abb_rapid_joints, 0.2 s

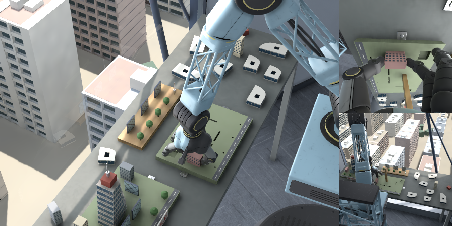R joints -21 35 1 133 -42 21 67, 495 106 55, 3 -24 -97, 100 -6 5, 46, tips 0 -36 176, 30 95 177, 0 33 178, -30 95 177. Torso joints 499. Base. Camera 99 1195 1466, 28 -63 -72, -91 -41 0
MoveAbsJ [-21.3,34.7,0.8,133.0,-42.3,21.2,66.7], vmax, fine, tool0;
g_MoveTo 46.4;
Set_thumb [0.0,-36.4,175.5];
Set_index [30.3,94.7,176.5];
Set_middle [0.0,33.3,177.9];
Set_ring [-30.3,94.7,176.5];
Set_torso [499.1];
Set_base [0.0,0.0,0.0];

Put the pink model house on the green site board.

MoveAbsJ [-21.5,34.9,0.7,133.0,-42.4,21.1,66.8], vmax, fine, tool0;
g_MoveTo 49.2;
Set_thumb [0.0,-38.2,175.5];
Set_index [30.3,94.3,176.7];
Set_middle [0.0,34.6,177.9];
Set_ring [-30.3,94.3,176.7];
